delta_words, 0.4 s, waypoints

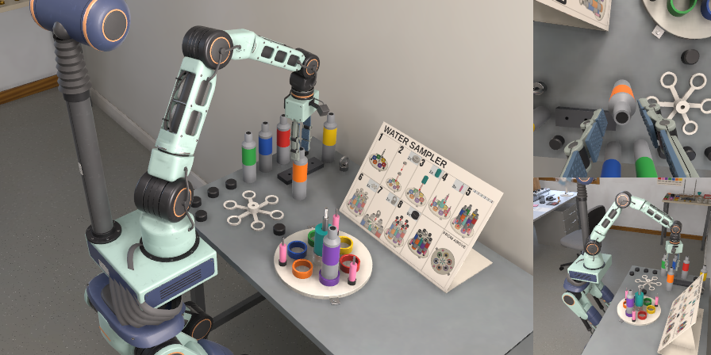R 99 1085 1616, 0 100 0, -52 0 -86, 49. Base. Camera 1264, 0 59 81, 100 0 0

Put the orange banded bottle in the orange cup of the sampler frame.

R down 5 tipaway 0 close 40 B500500500
